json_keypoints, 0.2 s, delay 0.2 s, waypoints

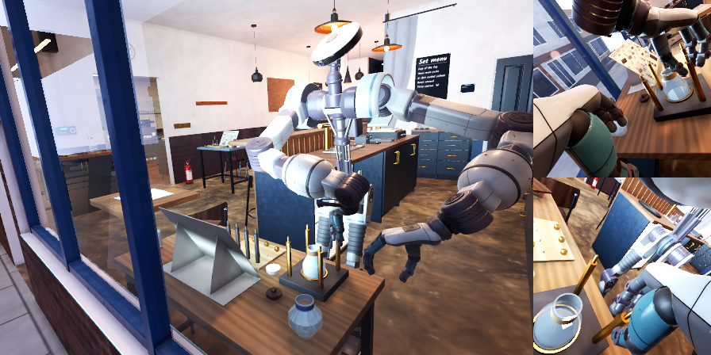R 437 216 880, -4 -1 -100, -79 -61 4, 21, tips 21 37 153, 34 79 154, 9 78 154. L 569 432 891, 13 -23 -96, -47 84 -26, 68, tips 21 -14 153, 34 -102 155, 9 -102 154. Base. Camera 1310 658 1338, -73 -65 -22, -65 76 -6
{"right": {"points": [441.4, 217.4, 999.9, 453.0, 228.8, 879.2, 420.5, 203.9, 880.7], "thumb": [21.0, 37.2, 153.1], "index": [33.8, 78.8, 154.4], "middle": [8.6, 78.2, 154.0]}, "left": {"points": [553.9, 459.6, 1007.2, 548.2, 468.8, 879.9, 589.7, 395.0, 903.0], "thumb": [21.3, -14.0, 153.2], "index": [33.6, -102.0, 154.6], "middle": [8.7, -102.2, 154.5]}, "base": [0.0, 0.0, 0.000]}

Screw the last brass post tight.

{"right": {"points": [437.4, 222.4, 1001.0, 442.2, 231.7, 880.4, 428.5, 202.7, 881.9], "thumb": [21.0, 41.7, 153.1], "index": [33.8, 75.4, 154.4], "middle": [8.6, 74.7, 154.0]}, "left": {"points": [553.6, 459.6, 1007.7, 548.0, 468.8, 880.3, 589.6, 394.9, 903.5], "thumb": [21.3, -14.1, 153.3], "index": [33.6, -102.2, 154.6]}, "base": [-0.5, 0.5, 0.000]}
